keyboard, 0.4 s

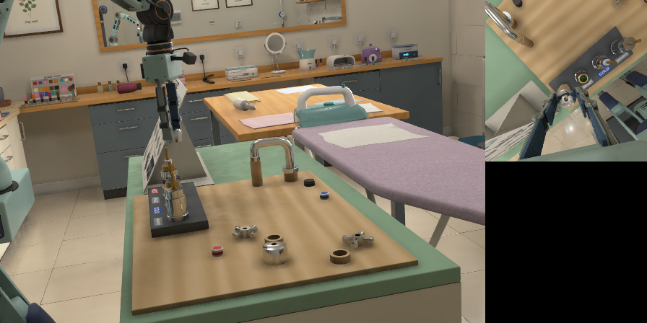R -199 247 1391, 1 100 0, -26 0 -97, 44. Base. Camera 436, -2 24 97, 99 10 0

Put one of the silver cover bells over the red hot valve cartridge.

> a20 f6 w17 x8
